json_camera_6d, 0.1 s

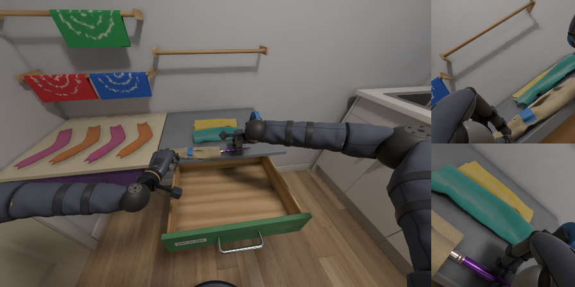R 99 23 664, -1 70 72, -11 -71 69, 6, tips 15 36 124, 24 57 126, 6 57 126, -10 43 56, -22 42 51. L -155 71 579, 15 17 97, -10 98 -15, 0, tips 15 -43 124, 17 -54 126, 6 -43 69, -10 -41 61, -21 -40 55. Base. Head 0 39. Camera 1257, 0 -78 -63
{"right": {"position": [0.099, 0.023, 0.664], "rotation": [-0.993, 0.072, -0.091, -0.115, -0.712, 0.692], "gripper": 0.006, "thumb": [0.015, 0.036, 0.124], "index": [0.024, 0.057, 0.126], "middle": [0.006, 0.057, 0.126], "ring": [-0.010, 0.043, 0.056], "little": [-0.022, 0.042, 0.051]}, "left": {"position": [-0.155, 0.071, 0.579], "rotation": [0.983, 0.073, -0.169, -0.100, 0.983, -0.154], "gripper": 0.000, "thumb": [0.015, -0.043, 0.124], "index": [0.017, -0.054, 0.126], "middle": [0.006, -0.043, 0.069], "ring": [-0.010, -0.041, 0.061], "little": [-0.021, -0.040, 0.055]}, "base": [0.000, 0.000, 0.000], "head": [-0.001, 0.681]}

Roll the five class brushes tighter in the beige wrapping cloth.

{"right": {"position": [0.093, 0.024, 0.663], "rotation": [-0.993, 0.071, -0.091, -0.114, -0.712, 0.692], "gripper": 0.000, "thumb": [0.017, 0.048, 0.120], "index": [0.022, 0.050, 0.123], "middle": [0.006, 0.051, 0.123], "ring": [-0.010, 0.043, 0.056], "little": [-0.022, 0.042, 0.051]}, "left": {"position": [-0.155, 0.071, 0.579], "rotation": [0.983, 0.074, -0.169, -0.100, 0.983, -0.154], "gripper": 0.000, "thumb": [0.015, -0.046, 0.122], "index": [0.017, -0.051, 0.125], "middle": [0.006, -0.043, 0.069], "ring": [-0.010, -0.041, 0.061], "little": [-0.021, -0.040, 0.056]}, "base": [0.000, 0.000, 0.000], "head": [-0.002, 0.681]}
